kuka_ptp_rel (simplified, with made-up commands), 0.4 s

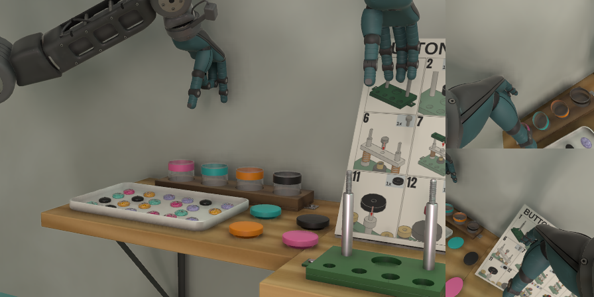R joints 13 132 -52 144 22 -17 94, 330 -415 250, 0 0 -100, 100 0 0, 96, tips 15 -12 123, 21 106 124, 4 106 125, -13 107 122. L joints 29 6 -57 109 -3 -99 57, 457 -52 186, 0 0 -100, -100 0 0, 71, tips 15 12 123, 16 -105 124, 6 -44 79, -10 -39 71. Torso joints 518. Camera -616 -686 312, 86 48 -17, 49 -87 0

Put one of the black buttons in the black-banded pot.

R: PTP_REL {A1 0.03, A2 -0.02, A3 -0.04, A4 0.05, A5 -0.02, A6 -0.06, A7 0.00}
L: PTP_REL {A1 -1.44, A2 2.06, A3 -0.35, A4 2.15, A5 0.33, A6 1.08, A7 -0.63}
L: GRIP(52.7)
L: SET_thumb({thumb_x 0.1, thumb_y -14.0, thumb_z 1.0})
L: SET_index({index_x -0.1, index_y 12.8, index_z 0.8})
L: SET_middle({middle_x 0.2, middle_y -0.6, middle_z -4.6})
L: SET_ring({ring_x 0.2, ring_y -1.0, ring_z -2.5})
